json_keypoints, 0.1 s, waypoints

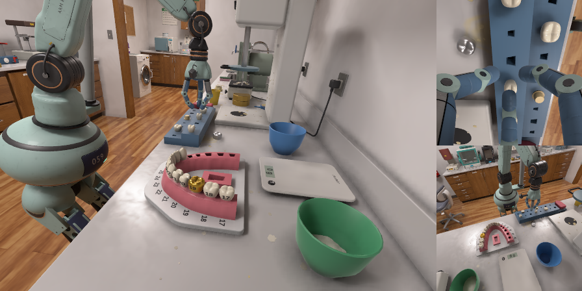R 408 90 118, 1 -3 -100, -86 50 -2, 26, tips 0 -21 146, 18 10 146, -18 10 146. Base. Camera 557 -659 326, -8 90 -43, 99 12 7
{"arm": {"points": [406.8, 94.2, 237.8, 427.5, 78.8, 118.3, 387.8, 101.8, 117.3], "thumb": [0.0, -21.1, 146.3], "index": [18.1, 10.4, 146.5], "middle": [-18.1, 10.3, 146.3]}, "base": [0.0, 0.0, 0.000]}

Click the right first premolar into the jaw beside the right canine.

{"arm": {"points": [404.8, 127.2, 227.8, 426.0, 116.3, 108.0, 384.9, 136.3, 107.6], "thumb": [0.0, -20.2, 146.3], "index": [18.2, 10.5, 146.4], "middle": [-18.1, 10.0, 146.2]}, "base": [0.1, 0.2, 0.000]}
